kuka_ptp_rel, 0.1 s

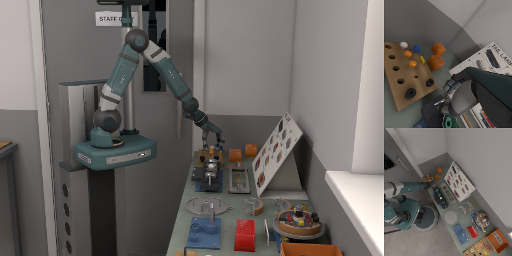R joints -70 16 130 -3 0, 203 448 83, 0 -1 -100, 33 94 -1, 31, tips 15 24 124, 24 70 125, 7 70 125. Torso joints 644. Base. Camera 1625 -811 627, -76 61 -23, 62 78 1

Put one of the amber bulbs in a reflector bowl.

PTP_REL {A1 -2.38, A2 1.62, A3 -2.19, A4 0.85, A5 0.22}
GRIP(31.2)
